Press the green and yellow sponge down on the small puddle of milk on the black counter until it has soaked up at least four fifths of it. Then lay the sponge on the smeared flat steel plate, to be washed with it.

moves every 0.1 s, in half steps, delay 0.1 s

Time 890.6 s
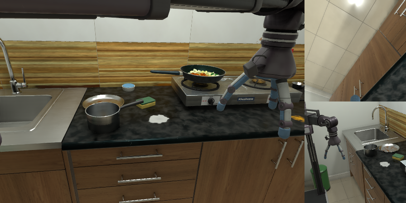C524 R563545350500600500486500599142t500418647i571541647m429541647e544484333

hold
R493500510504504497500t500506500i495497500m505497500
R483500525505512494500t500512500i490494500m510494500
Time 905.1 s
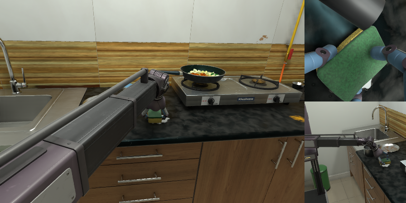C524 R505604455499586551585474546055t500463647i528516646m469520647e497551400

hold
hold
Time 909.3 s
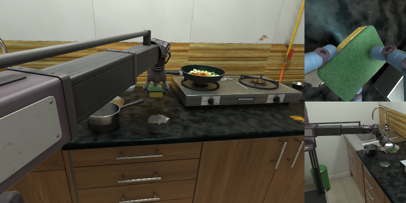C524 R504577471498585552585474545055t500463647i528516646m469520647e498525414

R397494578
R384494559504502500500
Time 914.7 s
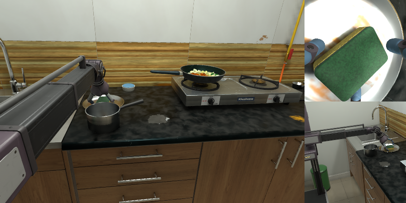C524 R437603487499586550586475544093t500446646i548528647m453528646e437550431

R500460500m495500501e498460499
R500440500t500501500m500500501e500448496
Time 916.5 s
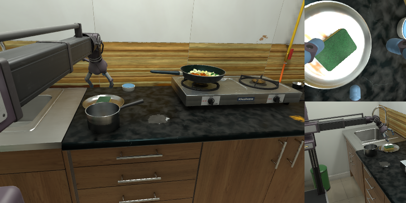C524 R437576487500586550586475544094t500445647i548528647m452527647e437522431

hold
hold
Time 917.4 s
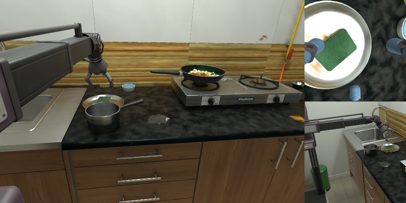C524 R437576487500586550586475544094t500445647i548528647m452527647e437522431

done
